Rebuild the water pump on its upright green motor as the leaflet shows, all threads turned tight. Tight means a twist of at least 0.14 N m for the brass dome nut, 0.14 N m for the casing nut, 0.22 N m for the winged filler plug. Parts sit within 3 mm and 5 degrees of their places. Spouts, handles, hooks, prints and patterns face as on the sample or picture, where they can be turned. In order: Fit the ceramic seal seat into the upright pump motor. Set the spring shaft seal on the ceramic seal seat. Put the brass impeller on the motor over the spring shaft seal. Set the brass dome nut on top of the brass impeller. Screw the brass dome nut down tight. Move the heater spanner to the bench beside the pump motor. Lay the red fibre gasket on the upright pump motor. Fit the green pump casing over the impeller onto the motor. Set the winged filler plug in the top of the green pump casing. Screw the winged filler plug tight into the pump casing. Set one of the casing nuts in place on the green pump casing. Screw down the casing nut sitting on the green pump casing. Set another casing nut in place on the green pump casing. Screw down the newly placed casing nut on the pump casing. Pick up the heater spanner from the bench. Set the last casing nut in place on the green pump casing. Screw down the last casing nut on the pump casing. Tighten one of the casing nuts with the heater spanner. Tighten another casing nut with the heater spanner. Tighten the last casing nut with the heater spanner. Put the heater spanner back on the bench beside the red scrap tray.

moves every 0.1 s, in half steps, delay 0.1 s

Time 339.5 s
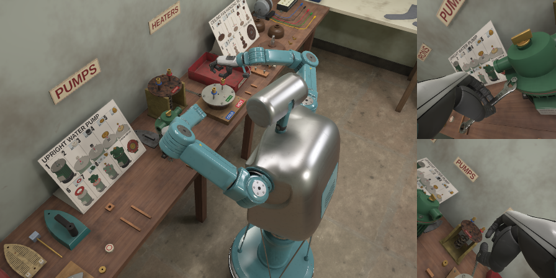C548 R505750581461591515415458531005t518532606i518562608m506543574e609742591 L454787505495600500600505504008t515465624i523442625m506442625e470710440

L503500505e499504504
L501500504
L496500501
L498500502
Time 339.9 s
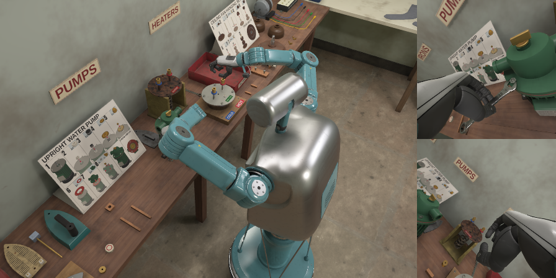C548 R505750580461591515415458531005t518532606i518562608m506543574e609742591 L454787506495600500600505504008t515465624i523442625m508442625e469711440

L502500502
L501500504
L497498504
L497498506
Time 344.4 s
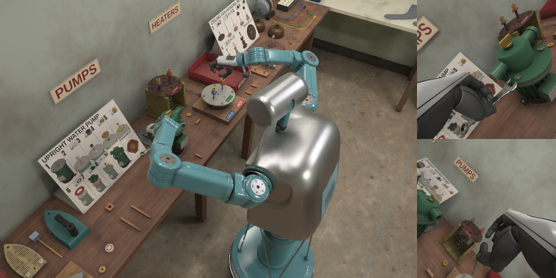C548 R505750580461591515415458531005t518532606i518562608m506543574e609741591 L438786507497600503574505432008t516465624i524442625m508443625e461719418

L497470491
L499458492
L498438488500494498500
L499426484500484498500e518460489
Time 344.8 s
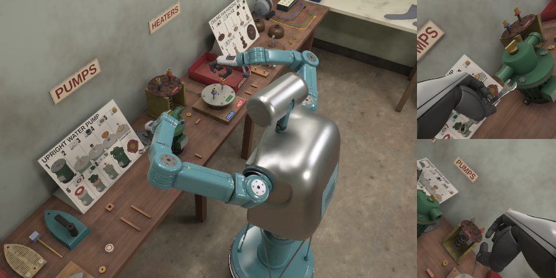C548 R505750580461591515415458531005t518532606i518562608m506543574e609741591 L438779505497600503574505433008t516465624i524442625m508443625e461717415

L499442480498466500500
L501468480498448500500
L500482478498438500500
L500486474498436500500e517472533
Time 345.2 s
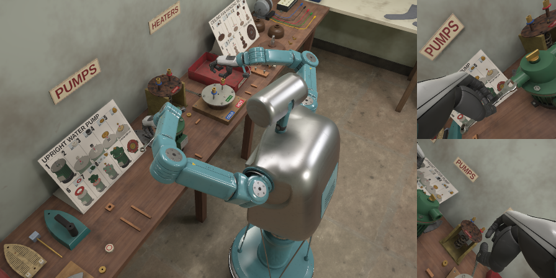C548 R505750581461591515415458531005t518532606i518562608m506543574e609742591 L438768501497600502590504457008t516465624i524442625m508443625e465710415

L501488472500438500500e517474531
L499488469500438502500e517476529
L497490467498438500500
L499488469498438500500
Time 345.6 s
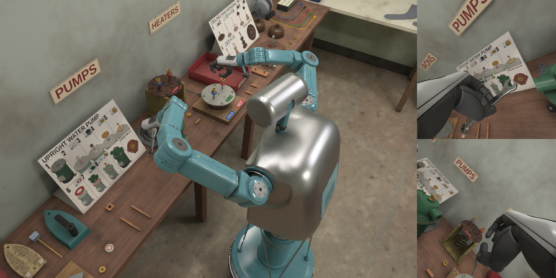C548 R505750580461591515415458531005t518532606i518562608m506543574e609742591 L437766494496600500600504502008t516465624i524442625m508443625e468704422

L499492469498438500500
L499492469498438500500
L499492469498438500500e511494530
L499490469498438500500
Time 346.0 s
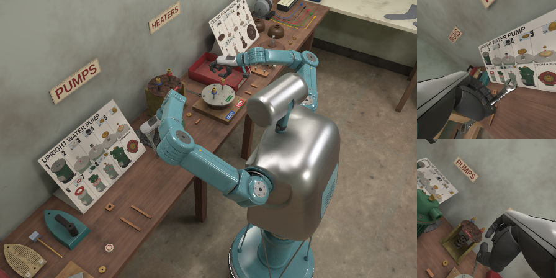C548 R505750580461591515415458531005t518532606i518562608m506543574e609742591 L437764487497600498588503547008t516465624i524442625m508443625e470703428

L500488464498438500500
L499488455498438500500
L497488455500438500500
L498490461500438500500t503478492i498509497m498510495
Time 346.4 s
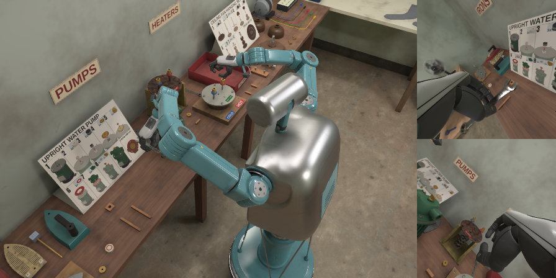C548 R505750580461591515415458531005t518532606i518562608m506543574e609742591 L437761479499600496558504582008t516465624i524442625m508443625e471703432

L499492471498438500500e501508518
L499496482498442500500e504508525
L500496490498454500500e506504525
L499498494498468500500e509500522
